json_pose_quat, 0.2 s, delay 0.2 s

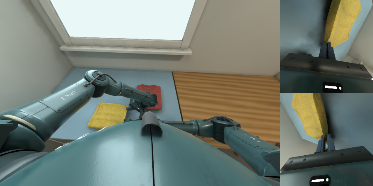R 281 130 33, 13 71 -69, -9 -69 -72, 8. L 410 115 33, 4 72 -69, 9 69 72, 3. Base. Head 5 52. Camera 104 7 616, 61 5 -79, 9 -100 0
{"right": {"position": [0.281, 0.130, 0.033], "rotation": [0.390, -0.918, 0.065, -0.041], "gripper": 0.008}, "left": {"position": [0.410, 0.115, 0.033], "rotation": [0.001, -0.050, -0.918, -0.394], "gripper": 0.003}, "base": [0.000, 0.000, 0.000], "head": [0.088, 0.907]}

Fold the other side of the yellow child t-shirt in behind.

{"right": {"position": [0.282, 0.135, 0.060], "rotation": [0.369, -0.926, 0.069, -0.039]}, "left": {"position": [0.411, 0.121, 0.060], "rotation": [0.004, -0.052, -0.926, -0.374], "gripper": 0.000}}
